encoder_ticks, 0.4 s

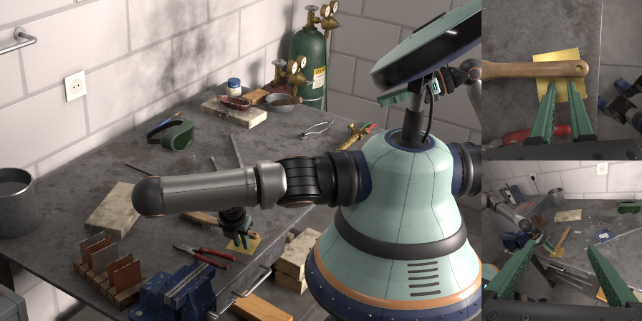R joints 48 38 -10 121 -77 83 5, 389 -91 398, 17 91 -38, 90 -30 -32, 80. L joints 45 83 -84 128 -132 40 24, 342 276 16, 36 -25 -90, -59 -81 -1, 16. Torso joints 424. Camera -1057 577 1107, 85 -18 -50, -18 -98 3
2594,2481,1936,3420,1174,2989,2109,80,2562,2993,1091,3509,543,2499,2318,16,424

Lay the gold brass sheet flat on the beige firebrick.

2594,2481,1936,3419,1173,2989,2108,80,2657,2989,1166,3545,737,2695,2233,16,424
